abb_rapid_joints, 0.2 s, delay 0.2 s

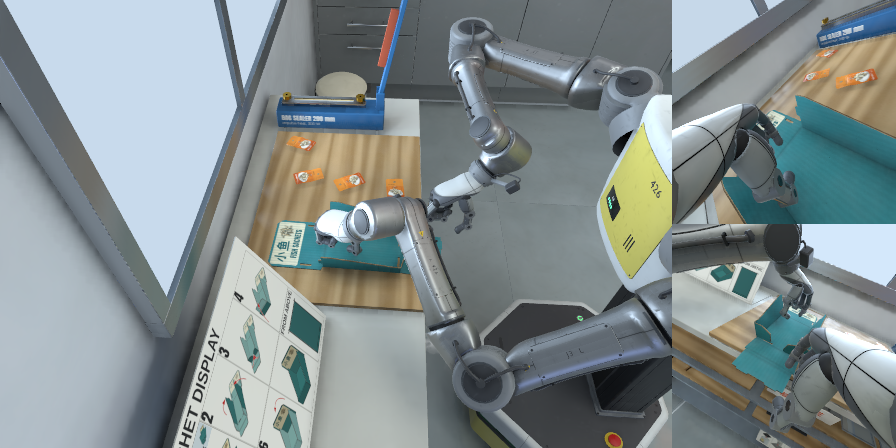R joints 73 57 -71 140 -138 78 -76, 454 -68 49, 4 28 -96, 100 6 6, 31, tips 14 18 123, 17 84 125, 7 47 80, -11 43 72. L joints 53 21 -42 98 38 -79 36, 697 -24 42, -2 -12 -99, -87 49 -4, 28, tips 15 -20 123, 17 -80 124, 7 -47 81, -11 -43 72. Torso joints 584. Base. Camera 623 670 932, 7 -64 -76, -100 -8 -3
T_ROB_R: MoveAbsJ [73.2,56.7,-71.3,139.8,-137.6,78.3,-75.7], vmax, fine, tool0;
T_ROB_R: g_MoveTo 30.9;
T_ROB_R: Set_thumb [14.3,18.2,123.4];
T_ROB_R: Set_index [16.5,83.5,125.0];
T_ROB_R: Set_middle [6.7,47.0,80.3];
T_ROB_R: Set_ring [-10.9,43.0,71.7];
T_ROB_L: MoveAbsJ [52.9,21.1,-41.8,98.0,37.9,-79.1,36.3], vmax, fine, tool0;
T_ROB_L: g_MoveTo 27.7;
T_ROB_L: Set_thumb [14.6,-19.7,122.8];
T_ROB_L: Set_index [16.5,-80.2,123.9];
T_ROB_L: Set_middle [6.6,-47.0,80.5];
T_ROB_L: Set_ring [-10.6,-43.5,71.9];
Set_torso [584.3];
Set_base [0.0,0.0,0.0];

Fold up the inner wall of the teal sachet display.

T_ROB_R: MoveAbsJ [75.7,47.4,-73.1,141.4,-143.8,94.0,-70.8], vmax, fine, tool0;
T_ROB_R: g_MoveTo 28.3;
T_ROB_R: Set_thumb [13.8,18.8,123.5];
T_ROB_R: Set_index [16.5,80.3,123.5];
T_ROB_R: Set_middle [6.7,47.0,79.9];
T_ROB_R: Set_ring [-11.0,43.0,71.8];
T_ROB_L: MoveAbsJ [55.3,24.1,-41.6,95.0,53.6,-73.0,14.4], vmax, fine, tool0;
T_ROB_L: g_MoveTo 25.3;
T_ROB_L: Set_thumb [14.8,-21.2,122.4];
T_ROB_L: Set_index [16.5,-77.4,123.9];
T_ROB_L: Set_middle [6.6,-47.0,80.8];
T_ROB_L: Set_ring [-10.7,-43.5,71.6];
Set_base [-0.1,0.0,0.0];
